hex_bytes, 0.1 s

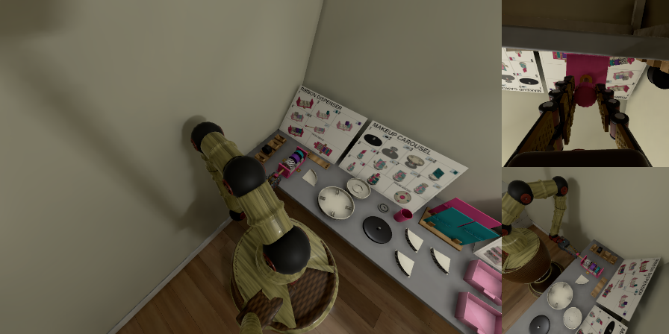R 135 879 518, 70 3 71, -71 12 69, 28. Base. Camera 931, 0 83 55, 100 0 0

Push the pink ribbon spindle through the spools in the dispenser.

7FA805866800800800D55800800800
